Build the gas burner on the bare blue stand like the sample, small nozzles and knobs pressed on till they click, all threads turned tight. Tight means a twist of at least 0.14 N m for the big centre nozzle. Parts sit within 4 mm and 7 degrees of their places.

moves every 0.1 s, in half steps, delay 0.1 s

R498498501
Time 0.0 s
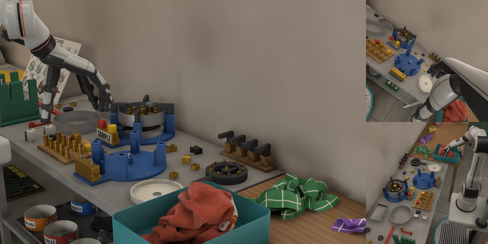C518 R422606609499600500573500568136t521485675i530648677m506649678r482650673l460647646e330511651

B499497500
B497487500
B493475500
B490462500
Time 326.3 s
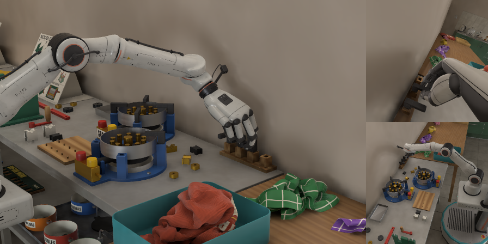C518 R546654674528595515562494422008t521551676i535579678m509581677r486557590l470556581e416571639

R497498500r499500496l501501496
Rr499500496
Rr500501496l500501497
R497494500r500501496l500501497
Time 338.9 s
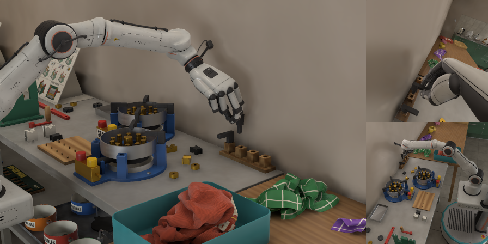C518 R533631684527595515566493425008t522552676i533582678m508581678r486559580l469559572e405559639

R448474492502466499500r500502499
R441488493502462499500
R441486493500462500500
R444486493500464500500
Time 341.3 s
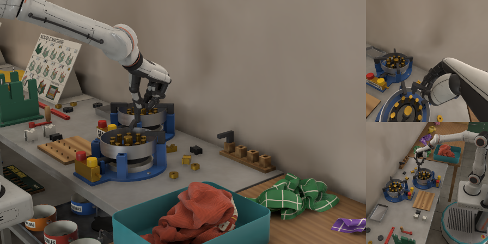C518 R463622680485595526572493569008t521552676i533582678m508581677r486561579l469559572e360531606

R446496499500462503500
R446496499501460504500
R444496500502460503500
R444498500502460503500
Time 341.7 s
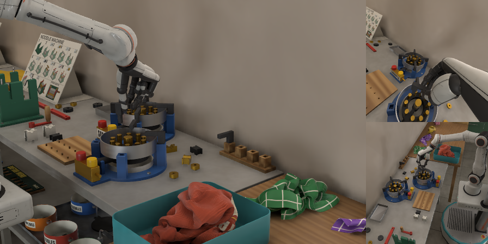C518 R451622679478595521550493586008t521552676i533582678m508581677r486561579l469559572e359531605

R441502500501460504500
R444508500500462503500
R447516501500464503500
R454522501501468504500
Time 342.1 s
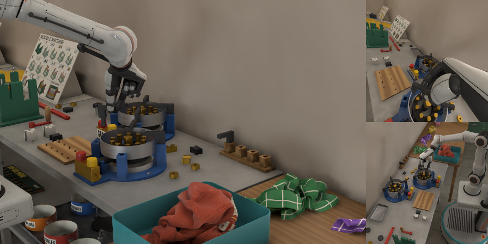C518 R437625678473595513521493598008t521552676i533582678m508581677r486561579l469559572e360531606

R470526499501480504500
R486524500501490504500
R493514500500496503500
R498504501
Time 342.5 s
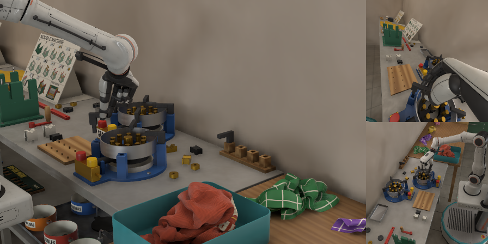C518 R432630678470595510511493599008t521552676i533582678m508581677r486561579l469559572e363531607

hold
hold
R499498498
hold
R502506499500498503500
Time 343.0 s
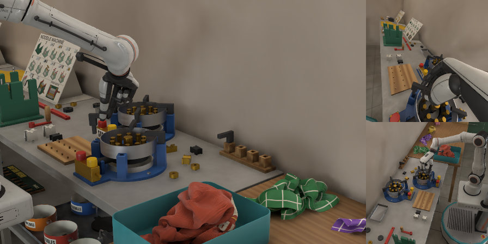C518 R432630678470595510511493599008t521552676i533582678m508581677r486561579l469559572e363531607

R506522501499496506500
R507536503499496506500
R504538502
R500534500
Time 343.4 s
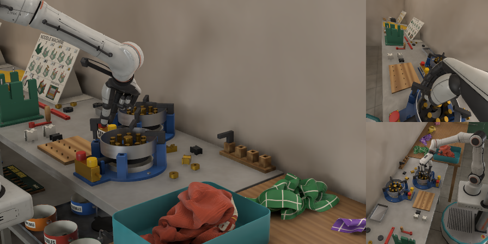C518 R433637679467594508509495599008t521552676i533582678m508581677r486561579l469559572e370533609

R499530498
R499526498
R499526498
R499520498
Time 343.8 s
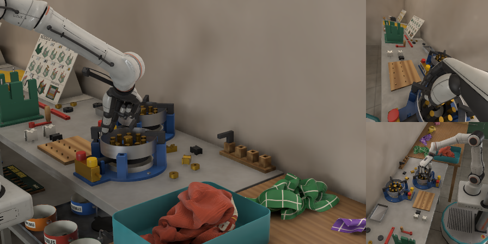C518 R433643679467594508509494599008t521552676i533582678m508581677r486561579l469559572e373533610

R499508498
R499500498
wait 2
Rt501516495i499492497m500493497
Rt500501500i500499500m500499500
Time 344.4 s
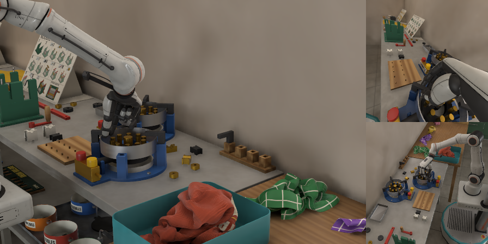C518 R434644679467594508509494599010t521550677i533582678m508582678r486561579l469559572e373534611

Rt500499500i500501500m500501500
Rt500499500i500502500m500502500
Rt500499500i500502500m500502500
Rt500498500i500502500m500502500
Rt500493500i500506500m500506500r500499502l500499502
Ri500505500m500506500r500497509l501497508
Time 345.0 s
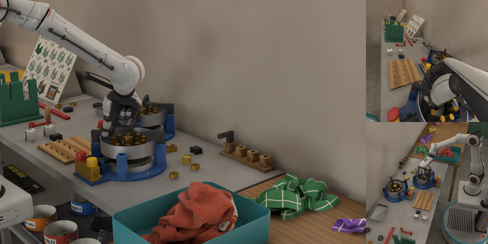C518 R433644679467594508509494599018t521547677i533586678m508586678r486561580l469559573e373534611

Rr500498506l501498505
Rr500496506l502497505
R500488500r500497505l501498504
R499464498
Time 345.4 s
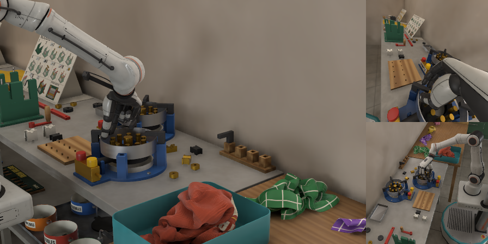C518 R433644679467594508509494599026t521543677i533590678m508590678r486556588l470555580e373534611

R506448498500506500500t500499500i500501500m501501500r500500503l500500502
R520446501499518498500r500501502l500500502
R534460503500528500500l500501502
R544480503500534500500r500501502
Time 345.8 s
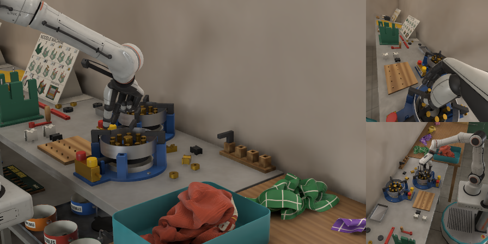C518 R438633680469594512521495598027t521542677i533590678m509591678r486556593l470555584e367532608

R548498503500536500500
R549502504502538499500
R548502505500538497500
R547502504500538497500
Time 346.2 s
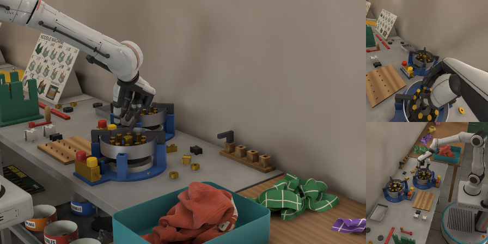C518 R449634681472594520547495588027t521542677i533590678m509591678r486557594l469555584e366532608

R545502505500538497500
R545502505500538497500
R546500507500538497500
R548500505500538497500
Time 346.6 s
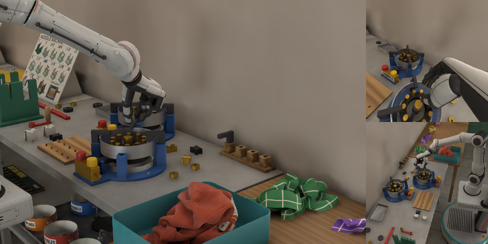C518 R459634683479594527570495572027t521542677i533591678m509591678r486557594l469555584e365532608

R547502504499538498500
R545502505498538497500
R546502507499540496500
R546502507500540497500
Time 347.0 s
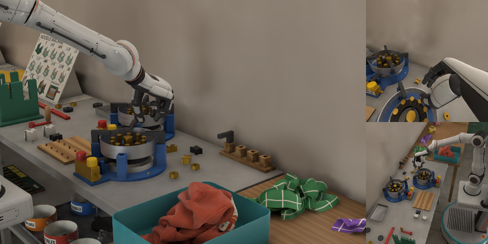C518 R470634685488594531587495549027t521542677i533591678m509591678r486557594l469555584e365532609

R542502504499536498500
R538502505498532497500
R536500506498530497500
R532500507499526498500
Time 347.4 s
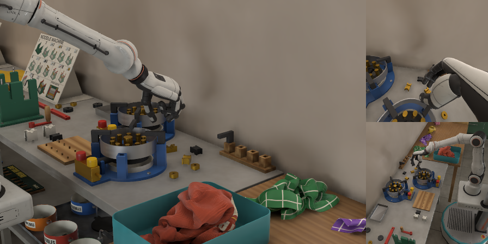C518 R480635686496594533596495526027t521542677i533591678m509591678r486557594l469555584e367532611

R531502505499524498500
R528502505499524498500
R530502504499524498500
R530502504499524498500
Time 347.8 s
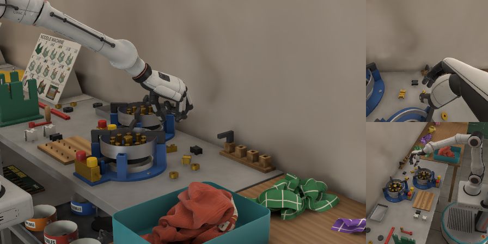C518 R487635687502594533600495508027t521542677i533591678m509591678r486557594l469555584e371533614

R530504504499526498500
R535504505499528498500
R541506506499534498500
R546504507499538498500
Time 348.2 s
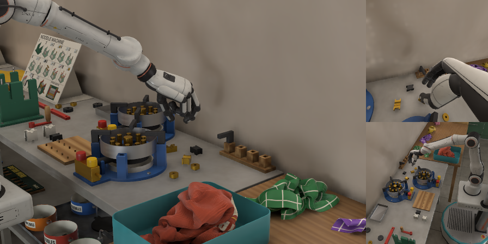C518 R495637689509595531599495486027t521542677i533591678m509591678r486557594l469555584e376535618

R547504508499538498500
R547504508499538498500
R546506507499538498500
R546506507497538500500
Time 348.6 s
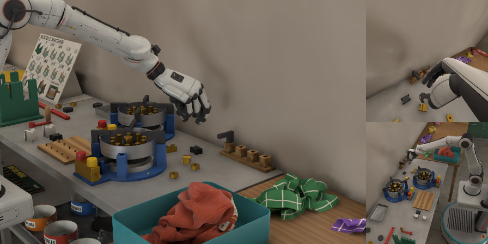C518 R506638690518595527591495459027t521542677i533591678m509591678r486557594l469555584e384540626

R546508509497538500500
R546508509499538498500
R547506508499538498500
R546506509497536500500
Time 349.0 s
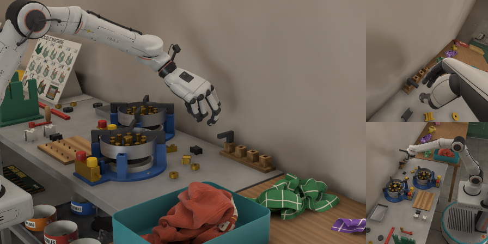C518 R517639692525595520576494435027t521542677i533591678m509591678r486557594l469555584e394550636

R546508509497536500500
R537514508500530500500
R522522504500518500500
R508520501499508498500
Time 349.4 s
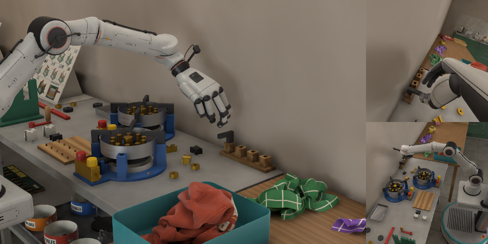C518 R525642693528595514560494420027t521542677i533591678m509591678r486557594l469555584e404562645

R502512499
R499504498
hold
hold
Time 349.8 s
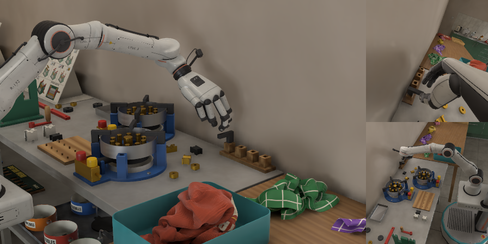C518 R525644694529595513559493420027t521542677i533591678m509591678r486557594l469555584e404563646

hold
R508518504500498500500
R516538508500496500500
R513548508500496500500
R504540502502498499500
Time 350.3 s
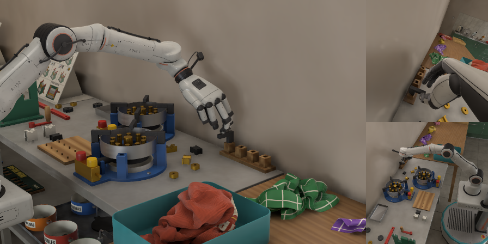C518 R527650695528595513561493421027t521542677i533591678m509591678r486557594l469555584e407567647

R499522498
hold
hold
Rt500503500i500497500m500497500
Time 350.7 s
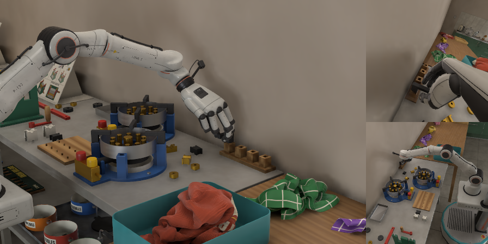C518 R528654695528595514561493421027t521542677i533591678m509591678r486557594l469555584e407568647

Rt500506500i500495500m500495500
Ri500495500m500495500
Rt500505500i500495500m500495500
Rt500505500i500495500m500495500
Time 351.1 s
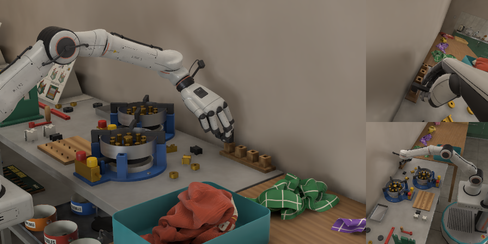C518 R528654695528595514561493421017t521547677i533585678m509586678r486557594l469555584e407568647

Rt500505500i500494500m500495500
Rt501500500i500497500m500494500
Rt501506498i500497499m499497499r500500499
Rt502519494i499492497m499493496r500501496l501501497
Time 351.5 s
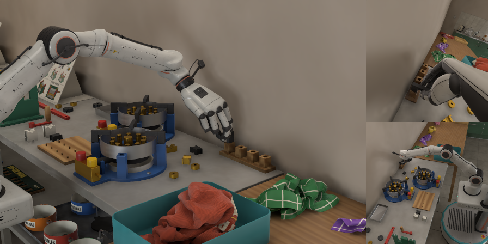C518 R528654695528595514561493421011t522548677i534581679m509580679r486557594l469555584e407568647

Rt503530489i498488495m499490494r500500496l501501496
Rt503530488i497486494m499488493r500500496
Rt503530488i497485494m499486493r499500496l501501497
Rt503529489r499500496l501501497
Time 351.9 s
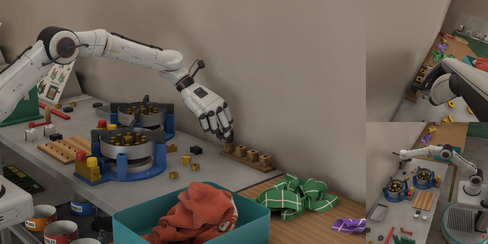C518 R528654695528595514561493421008t521552676i534581678m509581678r486557589l470557580e407568647

Rr500501496l500501497
Rr500501496l500501497
R499494498
R497472500r500501496l500501497
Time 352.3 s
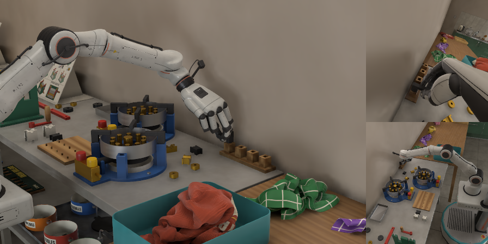C518 R528654695528595514561493421008t521552676i534581678m509581678r486558584l470558576e407568647

R495448496501502502500
R484438492505508504500r499501497l500501497
R475446486509516506500r499502498
R469454483512522506500
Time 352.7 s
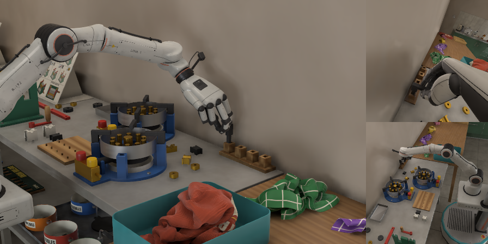C518 R526645694527595515558496419008t521552676i534581678m509581678r486559580l469559573e405564645

R466470483512524506500
R466478483512524506500
R466480483513524508500
R467474481513524508500
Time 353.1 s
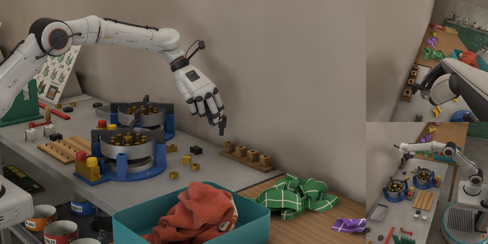C518 R519638691526595519543506410008t521552676i534581678m509581678r486560579l469560572e402560643

R467476481512522506500
R466478483512524504500
R463478482513524505500
R463476482512524504500
